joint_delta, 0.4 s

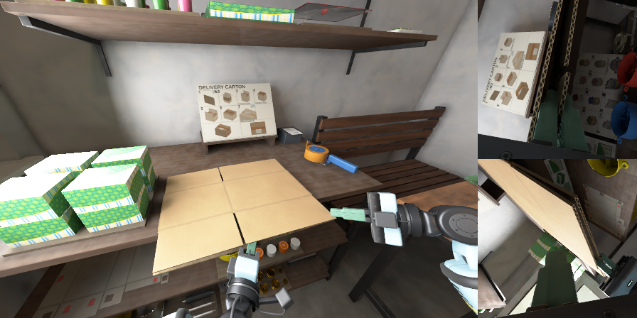R joints 29 40 32 122 95 -72 85, 474 -359 67, 65 68 -35, -59 15 -80, 0. L joints 82 8 -89 106 -41 -66 -6, 510 -140 0, 87 -49 2, 1 -1 -100, 3. Torso joints 259. Base. Head -15 29. Camera 245 -24 406, 84 -23 -49, -26 -97 0

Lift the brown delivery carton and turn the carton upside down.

R491463550319582454263500 L500499501500505499499497 B500500500
